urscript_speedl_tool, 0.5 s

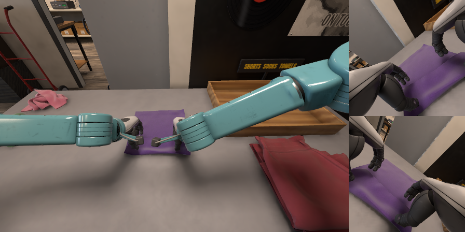R 8 408 309, -12 99 6, 0 -7 100, 50, tips 15 14 124, 21 79 125, 4 79 126. L -134 407 313, 11 99 6, 1 6 -100, 50, tips 15 -14 124, 21 -79 125, 4 -79 125. Base. Head 0 43. Camera 1280, 0 68 73, 100 0 0

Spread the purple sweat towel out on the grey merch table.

speedl(in_tool([-0.004, -0.025, 0.032, 0.08, -0.01, 0.01]), a=5) # right
rq_move(123) # right
set_thumb([0.000, 0.000, 0.000]) # right
set_index([0.000, 0.000, 0.000]) # right
set_middle([0.000, 0.000, 0.000]) # right
speedl(in_tool([-0.002, 0.011, 0.035, -0.08, -0.01, -0.01]), a=5) # left
rq_move(123) # left
set_thumb([0.000, 0.000, 0.000]) # left
set_index([0.000, 0.000, 0.000]) # left
set_middle([0.000, 0.000, 0.000]) # left
set_base([0.000, 0.000, 0.000])
set_head([0.00, 0.00])
